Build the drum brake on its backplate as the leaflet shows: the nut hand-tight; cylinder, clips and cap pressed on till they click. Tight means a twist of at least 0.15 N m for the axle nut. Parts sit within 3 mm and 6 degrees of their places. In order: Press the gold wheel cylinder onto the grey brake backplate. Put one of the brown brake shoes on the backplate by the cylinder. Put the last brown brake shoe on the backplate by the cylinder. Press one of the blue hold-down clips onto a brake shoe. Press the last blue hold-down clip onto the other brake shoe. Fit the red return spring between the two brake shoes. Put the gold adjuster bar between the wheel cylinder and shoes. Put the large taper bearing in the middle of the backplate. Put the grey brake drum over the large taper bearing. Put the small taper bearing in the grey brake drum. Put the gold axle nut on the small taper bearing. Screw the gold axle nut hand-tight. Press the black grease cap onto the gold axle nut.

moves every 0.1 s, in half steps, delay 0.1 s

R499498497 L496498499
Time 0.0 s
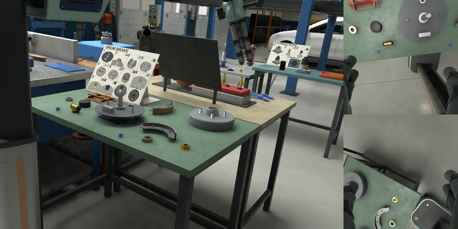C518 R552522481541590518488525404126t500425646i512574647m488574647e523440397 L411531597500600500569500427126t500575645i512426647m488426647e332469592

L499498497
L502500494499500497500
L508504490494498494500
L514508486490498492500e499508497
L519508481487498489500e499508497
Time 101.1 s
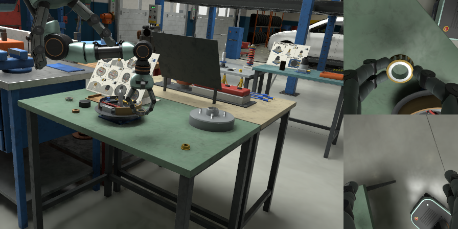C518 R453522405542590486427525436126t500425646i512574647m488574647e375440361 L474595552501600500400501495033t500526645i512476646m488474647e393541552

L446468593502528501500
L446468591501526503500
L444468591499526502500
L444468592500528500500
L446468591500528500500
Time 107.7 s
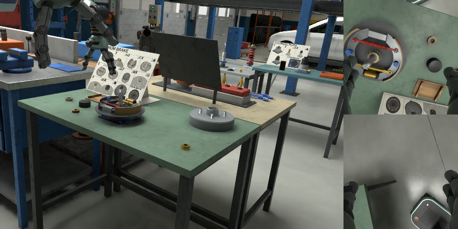C518 R455521407543589487428525435126t500425646i512574647m488574647e378440362 L422568598502600501408502539126t500576645i512426647m488427646e356485633

B537503530
B546504537
B552506542
B558507547
B563508551
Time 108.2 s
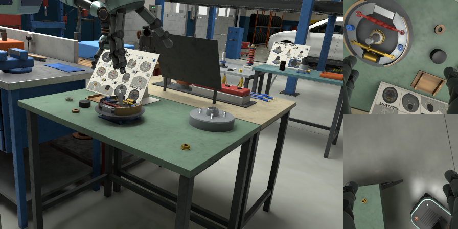C518 R489522426544590493437525427126t500425646i512574647m488574647e413440370 L432568611502600501404501527126t500576645i512426647m488427646e360485637

B565508552
B566508553
B566508554
B562507552
B560507550
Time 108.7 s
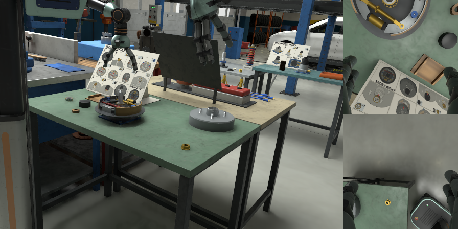C518 R534522463544590501452524416126t500425646i512574647m488574647e469440393 L442568633501600501400501508126t500576645i512426647m488427646e366485645

B556507546
B549506540
B541504534
B532503526
B523502518
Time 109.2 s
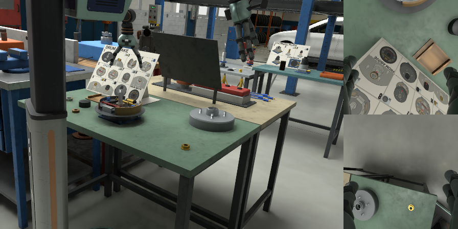C518 R563522498543590507465524409126t500425646i512574647m488574647e511440420 L446569652501600501400501493126t500576645i512426647m488427646e369484652

B513501511
hold
hold
hold
hold
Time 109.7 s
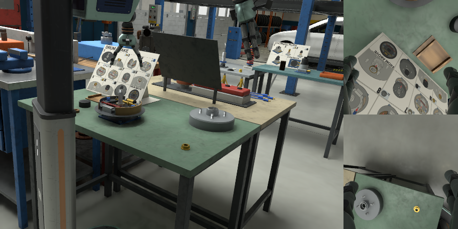C518 R566521503544590509468525409126t500425646i512574647m488574647e521441427 L446568655501600502400501490126t500576645i512426647m488427646e370484654

hold
hold
hold
hold
hold
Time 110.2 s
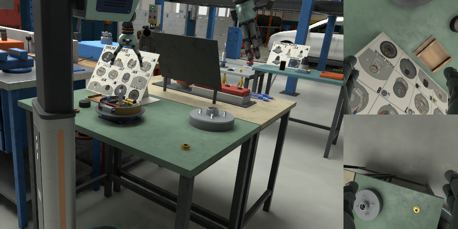C518 R567522504543590509468524409126t500425646i512574647m488574647e521440427 L446568655501600502400501490126t500576645i512426647m488427646e369485653

hold
hold
R499506497e499504502 L498504499e500508500
R499520497e499518502 L498518499e500522500
R498534499e499534502 L498534499e497546497
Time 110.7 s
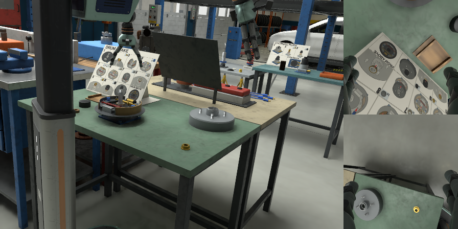C518 R566523503544590509468524409126t500425646i512574647m488574647e521440427 L446569655501600502400501490126t500576645i512426647m488427646e369485653

R498546499e501540503 L498548499e492576487
R499552497e505544504 L499554497e492590482
R499548497e503542503 L499548497e496572488
R498542499e502542501 L498542499e499550497
R496540499e500542500 L498538499e501540503
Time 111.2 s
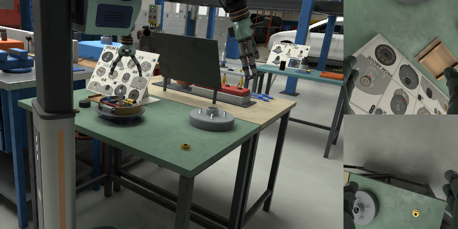C518 R566536503544590509468525409126t500425646i512574647m488574647e521451428 L446582655501600502400501490126t500576645i512426647m488427646e368502651

R497540497e500542500 L498540499e500542500
R499538497e500540500 L499538497e500538500
R499530497e496538499 L498530499e505508515
R498514499e494524498 L498514499e510480519
Le507482511
